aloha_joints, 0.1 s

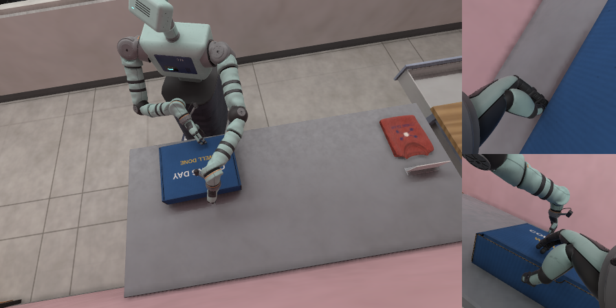R joints 45 8 -56 112 22 -75 87, 409 176 890, 13 57 -81, 86 34 38, 53, tips 12 6 104, 18 73 105, 4 71 105. L joints 74 40 -44 49 81 -85 48, 690 283 861, -24 -2 -97, -97 -8 24, 0, tips 12 -36 104, 19 -43 106, 4 -41 105. Torso joints 206. Base. Camera 896 464 1889, -38 -12 -92, -17 98 -6
[1.292, 0.706, -0.769, 0.848, 1.419, -1.487, 0.830, 0.00, 0.012, -0.036, 0.104, 0.019, -0.043, 0.106, 0.004, -0.041, 0.105, 0.793, 0.135, -0.972, 1.948, 0.376, -1.315, 1.518, 0.66, 0.012, 0.006, 0.104, 0.018, 0.073, 0.105, 0.004, 0.071, 0.105, 0.206, 0.000, 0.000, 0.000]

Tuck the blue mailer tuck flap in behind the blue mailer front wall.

[1.292, 0.705, -0.769, 0.846, 1.418, -1.486, 0.829, 0.00, 0.012, -0.038, 0.103, 0.018, -0.040, 0.105, 0.003, -0.040, 0.104, 0.787, 0.126, -0.981, 1.938, 0.362, -1.329, 1.520, 0.65, 0.012, 0.007, 0.104, 0.018, 0.074, 0.105, 0.003, 0.069, 0.105, 0.206, 0.000, 0.000, 0.000]
